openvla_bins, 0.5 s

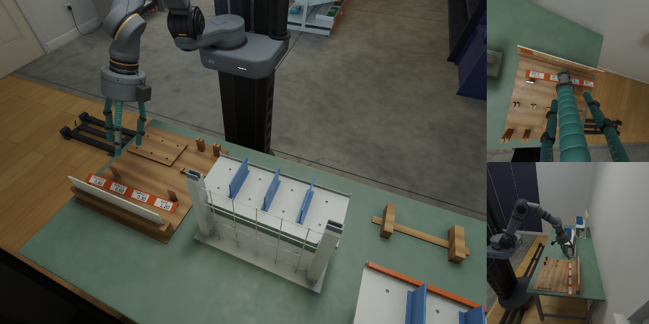R -332 -53 766, -24 83 50, -78 14 -61, 72. Base. Camera 768, -3 -66 -75

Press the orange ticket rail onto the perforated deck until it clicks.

126 129 145 109 189 162 144 128 128 128
